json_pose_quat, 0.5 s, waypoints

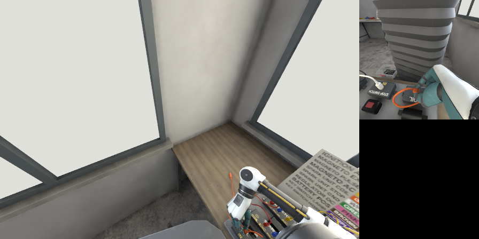R 112 -306 64, -60 -6 -80, -12 99 1, 1, tips 12 35 124, 16 55 125, 6 45 63, -10 43 56, -22 42 51. Base. Camera 90 -26 737, 75 -20 -63, -25 -97 0
{"arm": {"position": [0.112, -0.306, 0.064], "rotation": [0.319, 0.061, -0.946, 0.013], "gripper": 0.001, "thumb": [0.012, 0.035, 0.124], "index": [0.016, 0.055, 0.125], "middle": [0.006, 0.045, 0.063], "ring": [-0.010, 0.043, 0.056], "little": [-0.022, 0.042, 0.051]}, "base": [0.000, 0.000, 0.000]}

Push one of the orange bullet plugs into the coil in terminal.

{"arm": {"position": [0.112, -0.309, 0.061], "rotation": [0.317, 0.059, -0.946, 0.015], "gripper": 0.000, "thumb": [0.023, 0.057, 0.115], "index": [0.019, 0.038, 0.117], "little": [-0.021, 0.041, 0.051]}}
